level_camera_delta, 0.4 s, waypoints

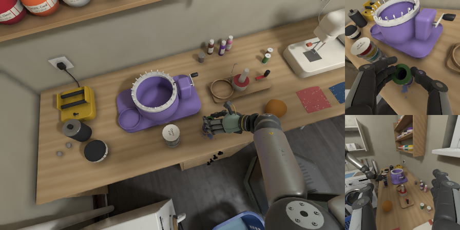R 712 371 521, -100 7 3, 3 1 100, 126, tips 0 -75 145, 23 74 147, 0 74 147, -23 74 147. L 115 699 268, -68 64 36, 64 27 72, 31, tips 0 26 145, 23 -20 145, 0 -22 146, -23 -28 147. Camera 834, -7 92 39, 100 7 0

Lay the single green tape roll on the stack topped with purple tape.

R500500500500500500500 L500510500500500500485t500494499i500500500m500504499r500510498
